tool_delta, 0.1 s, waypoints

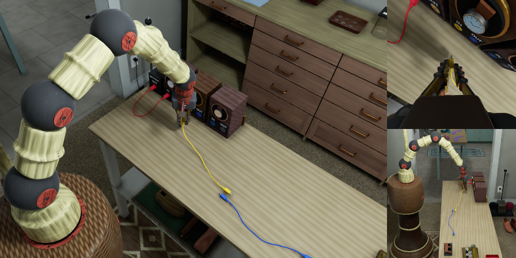R 1 1047 942, 0 99 16, 100 0 -2, 13. Base. Camera 1127, 3 76 65, 100 -4 0

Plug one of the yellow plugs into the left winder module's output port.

R540457507495500528488 B500500500
